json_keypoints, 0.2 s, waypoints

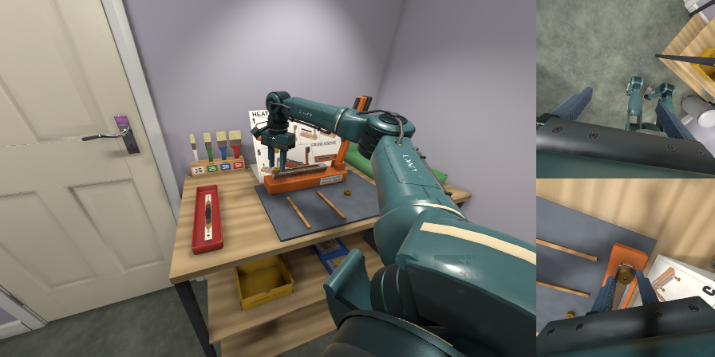R 503 -472 111, 0 0 -100, 99 13 0, 36. L 309 278 220, 0 0 -100, 0 -100 0, 110. Base. Head -42 29. Camera 97 -61 384, 65 -58 -49, -67 -74 0
{"right": {"points": [503.6, -471.9, 230.7, 475.5, -475.9, 110.8, 531.2, -468.4, 110.7]}, "left": {"points": [309.3, 278.4, 339.7, 309.2, 213.4, 219.7, 309.3, 343.4, 219.7]}, "base": [0.0, 0.0, 0.000], "head": [-0.736, 0.514]}

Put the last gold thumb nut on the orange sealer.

{"right": {"points": [489.9, -482.5, 243.7, 463.5, -492.9, 123.8, 515.9, -472.6, 123.7]}, "left": {"points": [309.2, 278.7, 339.6, 309.1, 213.6, 219.6, 309.1, 343.6, 219.5]}, "base": [0.1, -0.2, 0.000]}
